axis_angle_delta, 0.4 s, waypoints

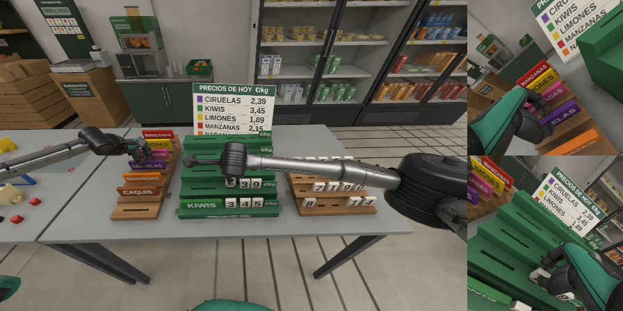R 470 64 126, 5 2 -100, 99 10 6, 7, tips 15 35 124, 24 57 126, 7 58 125, -10 42 56, -22 42 51. L 538 411 104, 7 1 -100, -99 -14 -7, 22, tips 15 -29 124, 24 -66 125, 6 -65 125, -10 -40 66, -21 -39 60. Base. Head 6 38. Camera 116 9 544, 74 8 -67, 11 -99 -1

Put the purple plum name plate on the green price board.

right position: -0.1 0.1 -1.1; gripper: 0.0; thumb: 0.2 1.6 -0.5; index: -0.2 -0.8 -0.3; middle: -0.1 -0.7 -0.3; ring: 0.0 0.0 0.1; little: 0.0 0.0 0.0
left position: 0.0 0.0 0.0; gripper: 2.2; thumb: 0.0 0.0 0.0; index: 0.0 0.0 0.0; ring: 0.0 0.0 0.0; little: 0.0 0.0 0.0
base: 0.0 0.0 0.0
